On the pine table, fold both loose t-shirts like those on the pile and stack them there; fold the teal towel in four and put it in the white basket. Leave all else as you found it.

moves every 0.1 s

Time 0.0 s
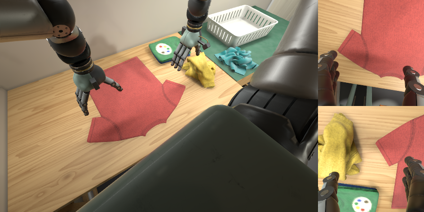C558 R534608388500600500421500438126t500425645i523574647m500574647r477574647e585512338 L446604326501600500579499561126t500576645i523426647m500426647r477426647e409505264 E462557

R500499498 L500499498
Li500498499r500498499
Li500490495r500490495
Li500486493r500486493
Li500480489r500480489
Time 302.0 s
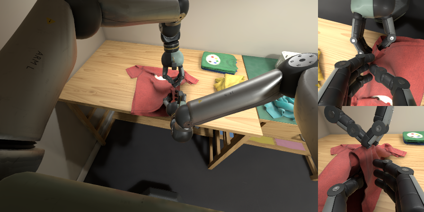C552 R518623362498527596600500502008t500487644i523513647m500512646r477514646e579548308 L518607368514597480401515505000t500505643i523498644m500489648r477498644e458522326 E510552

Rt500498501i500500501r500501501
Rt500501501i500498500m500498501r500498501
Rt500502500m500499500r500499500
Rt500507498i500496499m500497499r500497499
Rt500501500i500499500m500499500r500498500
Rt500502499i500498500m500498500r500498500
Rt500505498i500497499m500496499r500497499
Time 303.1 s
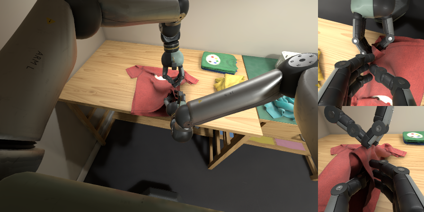C552 R518623362498527596600500502000t500494643i523505645m500509646r477506644e579548308 L518607368514597480401515505000t500505643i523498644m500489648r477498644e458522326 E510552

Rm500494498
Ri500499500r500499500
hold
hold
Ri500499500r500499500
hold
Rm500493498
Rt500507497
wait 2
Ri500499499r500499500 Lt500494497i500499500m500509496r500499500
Lt500501500i500495502m500504498r500495502
Lt500508501i500490502m500499498r500490502
Lt500510502i500489502m500497499r500489502
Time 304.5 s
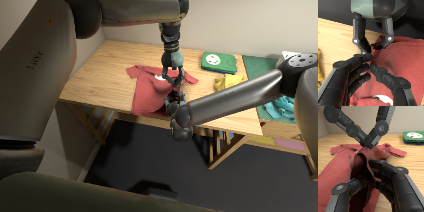C552 R518623362498527596600500502000t500494643i523503644m500510647r477504644e579548308 L518607368514597480401515505002t500509643i523492646m500489646r477492646e458522326 E510552

Lt500510502
hold
Lt500503500
Lt500501500
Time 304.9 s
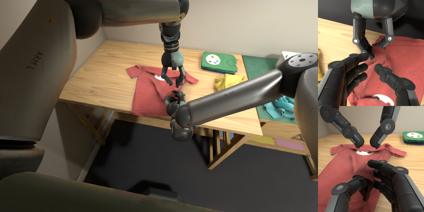C552 R518623362498527596600500502000t500494643i523503644m500510647r477504644e579548308 L518607368514597480401515505012t500516645i523486646m500486646r477486646e458522326 E510552

Lt500503500i500496500m500496500r500496500
Lt500506500i500494500m500494500r500494500
hold
hold
hold
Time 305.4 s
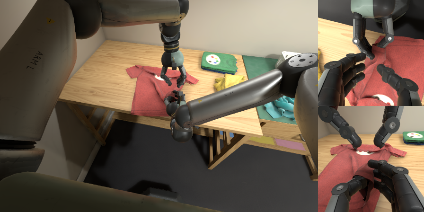C552 R518623362498527596600500502000t500494643i523503644m500510647r477504644e579548308 L518607368514597480401515505022t500521645i523481646m500481646r477481646e458522326 E510552

hold
Lt500503500i500496500m500496500r500496500
Lt500504500
Li500496500r500496500
Lm500498500
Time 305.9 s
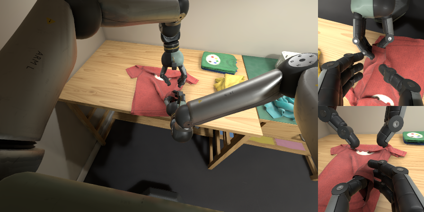C552 R518623362498527596600500502000t500494643i523503644m500510647r477504644e579548308 L518607368514597480401515505030t500525645i523477646m500477647r477477646e458522326 E510552

L499490498
L500475498e506485493
R499499498500500501500 L500470498501501500500t500504500i500497500m500496500r500497500e507480491
R500499498499501503500 L499481498502504501500i500496500m500496500r500496500e507487493
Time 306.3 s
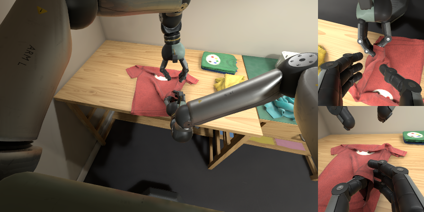C552 R517623362498527596600500502000t500494643i523503644m500510647r477504644e579548308 L518599368514597480401515506033t500526645i523476647m500476647r477475646e458516324 E510552

R501499498498503505500 L497492498503507501500i500497500r500497500
R502499498498504507500 L495498498505510501500t500503500i500497500m500498500r500497500
R504499498498504508500 L491500499506511502500m500498500
R505499497498504509500 L488501498506512502500
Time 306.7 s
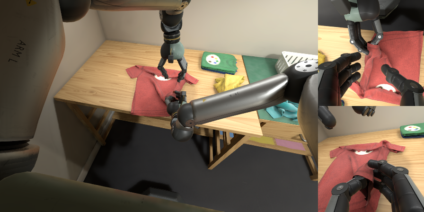C553 R519624361500531595599512496000t500494643i523503644m500510647r477504644e583552307 L515597368509599486403512522041t500530645i523472647m500472647r477471647e457512322 E510552

R506499497497505510500 L485501497506513502500t500502500i500499500r500499500
R507500496497505510500 L483501497506513502500t500501500i500499500m500499500
R509501496497505509500m500492497 L480503498506513502500t500501500i500499500m500499500r500499500
R510500496497505510500 L478504497507514502500t500501500i500499500
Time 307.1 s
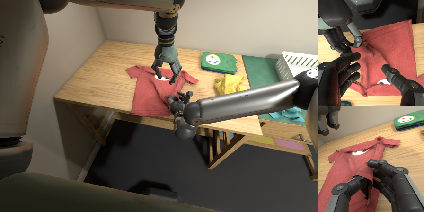C552 R523624360502535594596526488000t500494643i523503644m500510647r477504644e590555304 L507599368504600494409506542043t500531645i523471647m500471647r477471647e450509321 E510552

R511500496497505510500e516499493 L477503497507515502500i500499500m500499500r500498500
R511500496497505511500e517498492 L477503496507515502500t500501500i500499500m500499500r500499500
R510501495497506511500e516505492 L477504496507515502500t500501500
R509500496497507512500e516512490 L478505496507515502500
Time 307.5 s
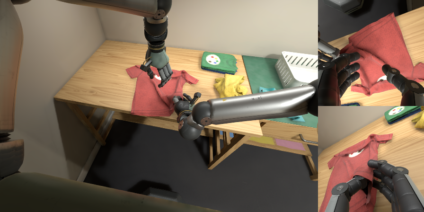C552 R528625359504540592589541478000t500494643i523503644m500510647r477504644e598558300 L497601367501600505422498562044t500532645i523470647m500470647r477470647e440505320 E510552

R507501496496508513500e518520487 L477506495506515502500e478501497
R506501496496509513500e518531483 L477508492505515502500e476505498
R507501496497510514500e516537480 L476510489504516502500e475503498
R507501496497510514500e512537479 L475511487504516502500e472507498
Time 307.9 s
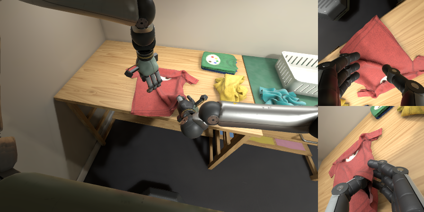C552 R531626358508547588574556464000t500495643i523503644m500510647r477504644e606571292 L487605364501599512439491578045t500532645i523470647m500470647r477470647e428504318 E510552

R507501497496510514500e508538478 L473512485504515502500e470510499
R506501497496510514500e505537477 L473514484504515503500e471508497
R506501497497510513500 L475516484504515503500
R506501497497510513500 L477517484504515502500e473513497
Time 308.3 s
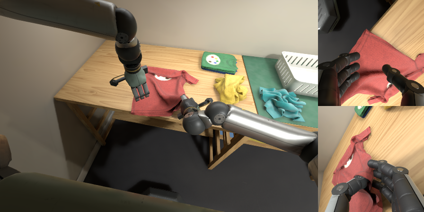C552 R535627357511554584554567450000t500495643i523503644m500510647r477504644e609590281 L475612358501598519459484590045t500532645i523470647m500470647r477470647e415508317 E510552

R506501497497510513500 L478517485504514502500e472518498
R505501497497510513500 L481517487504514502500e476518498
R505501497497509512500 L485517488503514502500e479520499
R505501497497509512500 L488517490503513502500e481523501
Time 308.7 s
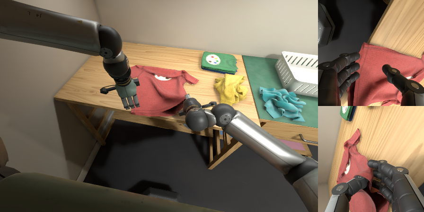C552 R537629356511560579535572440000t500495643i523503644m500510647r477504644e605606270 L468618353503597523477478595045t500532645i523470647m500470647r477470647e404515316 E510552

R504500497498509512500 L491517493504512502500e484524502
R504501498498509511500 L495517495504512502500e489521502
R504501498498509510500 L498517497503512502500
R504501497498509509500 L500518499503511502500
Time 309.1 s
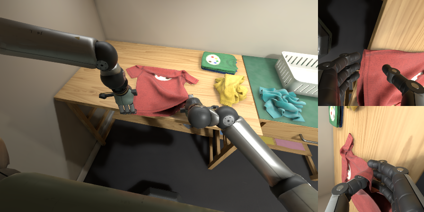C552 R539630355511566575512574434000t500495643i523503644m500510647r477504644e597617262 L466627352505596528497472596045t500532645i523470647m500470647r477470647e398524316 E510552

R503500498498509508500 L500518500503510503500
R503501498498509508500 L500520501504510503500
R502501498498509508500 L500520501504510502500e500521505
R502501497498509508500 L500520501503509502500e497522504
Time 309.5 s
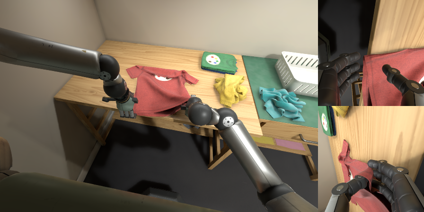C552 R540631354513570571493572431000t500495643i523503644m500510647r477504644e589623257 L466636352506594532513467594045t500532645i523470647m500470647r477470647e398530318 E510552

R502501498498507506500 L500514501502507502500e500514503
R502500499499503503500 L500506500502503501500
L501500499
R500498498501500500500
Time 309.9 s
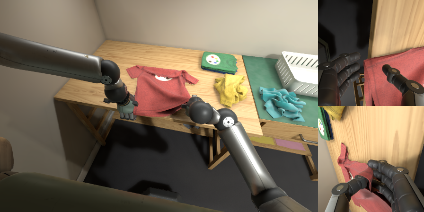C552 R541631354513571569487570430000t500495643i523503644m500510647r477504644e584626255 L466639353506594534517466592045t500532645i523470647m500470647r477470647e398534319 E510552

R500499498
hold
hold
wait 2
R501499500 L502499499
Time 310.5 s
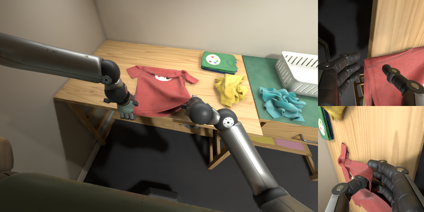C552 R541631354513571569487571430000t500495643i523503644m500510647r477504644e586625255 L466639353506594534517466592045t500532645i523470647m500470647r477470647e398534319 E510552

hold
R501499499
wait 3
R501499499
hold
hold
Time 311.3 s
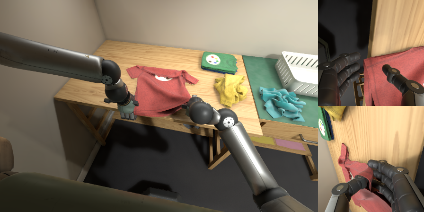C552 R541631354513571569487571430000t500495643i523503644m500510647r477504644e586625255 L466639353506594534517466592045t500532645i523470647m500470647r477470647e399534319 E510552

hold
R500499499501497503500 L501502499
R500499499501493507500 L501506498
R501499499501491509500 L502508496
